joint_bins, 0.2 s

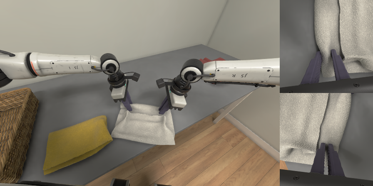R joints 101 33 -111 104 -82 61 -26, 454 -74 802, 5 22 -97, 100 7 7, 8. L joints 94 35 -103 100 -84 68 -23, 470 94 798, 3 -21 -98, -100 -7 -2, 27. Torso joints 265. Base. Head 6 46. Camera 150 8 1235, 69 7 -72, 10 -100 0

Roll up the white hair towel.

128 128 128 128 128 128 128 13 128 130 127 134 124 126 133 34 128 128 128 128 128 128
